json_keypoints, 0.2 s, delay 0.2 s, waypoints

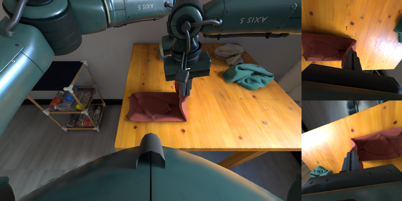R 386 -112 915, 0 -21 -98, 4 98 -21, 3. L 517 -114 914, -2 -21 -98, -3 -98 21, 3. Base. Head 0 50. Camera 106 0 1202, 64 0 -77, 0 -100 0
{"right": {"points": [386.1, -86.7, 1032.1, 385.3, -123.2, 917.2, 386.2, -100.2, 912.3]}, "left": {"points": [519.3, -89.2, 1031.1, 516.9, -125.7, 916.2, 517.7, -103.0, 911.4]}, "base": [0.0, 0.0, 0.000], "head": [0.000, 0.871]}

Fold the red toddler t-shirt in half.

{"right": {"points": [384.6, -32.6, 1027.3, 383.9, -69.2, 912.4, 384.8, -46.1, 907.5]}, "left": {"points": [517.4, -34.7, 1026.2, 516.2, -71.6, 911.4, 517.0, -48.6, 906.4]}, "base": [0.0, 0.4, 0.000], "head": [0.001, 0.871]}
